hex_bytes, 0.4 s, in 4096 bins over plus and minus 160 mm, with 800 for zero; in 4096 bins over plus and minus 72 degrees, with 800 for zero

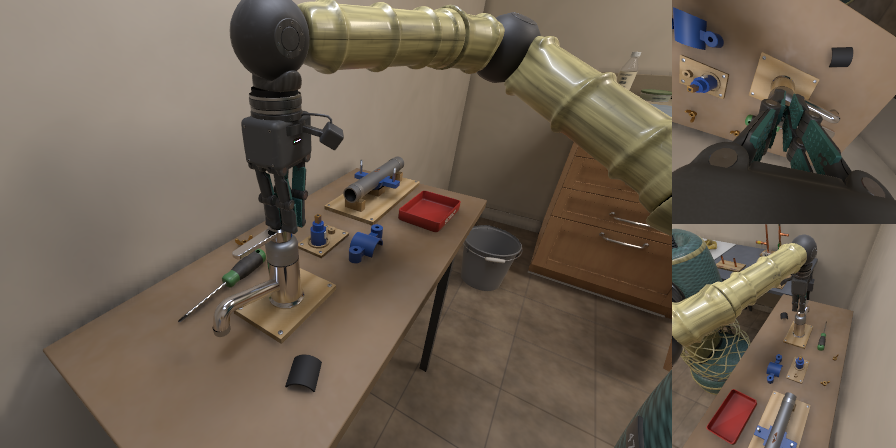R -75 239 419, -1 100 1, -47 0 -89, 9. Camera 1199, 0 52 86, 100 0 0

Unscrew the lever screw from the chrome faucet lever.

7F97FB8007F77F87A6FF3
